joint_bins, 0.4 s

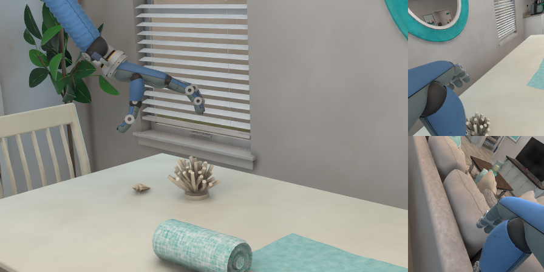R joints 125 0 53 104 77 55 -71, 628 104 294, 0 0 -100, 100 0 0, 154, tips 26 -17 196, 37 167 199, 7 168 200, -22 168 194. L joints 148 47 -86 108 -37 39 74, 87 1051 256, 28 22 -93, 18 -97 -17, 154, tips 26 46 175, 37 -196 177, 7 -196 178, -22 -198 172. Torso joints 340. Camera 2025 1189 678, -97 -1 -23, 0 100 -4

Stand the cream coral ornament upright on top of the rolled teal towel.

128 128 128 128 128 128 128 255 128 128 128 128 128 128 128 128 128 128 128 128 114 138 145 109 165 99 137 255 128 128 128 128 128 128 128 128 128 128 128 128 128
